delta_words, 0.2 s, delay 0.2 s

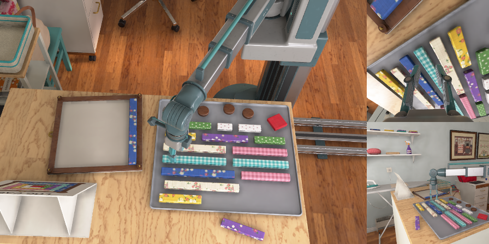R 9 1161 617, 0 100 0, 50 0 87, 37. Camera 1220, 2 84 54, 100 -3 0

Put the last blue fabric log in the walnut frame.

R right 58 down 4 near 42 ccw 21
